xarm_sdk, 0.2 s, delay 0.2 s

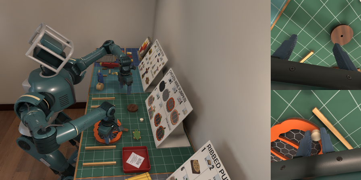R 426 -180 33, -1 0 -100, -24 -97 1, 20. L 424 203 107, 1 1 -100, 73 -68 0, 81. Base. Camera 682 -907 863, -14 82 -55, 98 19 4
right.set_servo_cartesian([426.1, -180.5, 33.0, 179.7, 0.3, -14.1])
right.set_gripper_position(158)
left.set_servo_cartesian([423.5, 203.2, 107.2, -179.9, -0.7, 46.9])
left.set_gripper_position(625)
base.move(0.0, 0.0, 0.0)

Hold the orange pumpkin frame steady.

right.set_servo_cartesian([427.0, -180.2, 30.3, 180.0, 0.5, -14.1])
right.set_gripper_position(0)
left.set_servo_cartesian([423.7, 203.2, 107.0, -179.9, -0.7, 46.8])
base.move(-0.1, 0.0, 0.0)
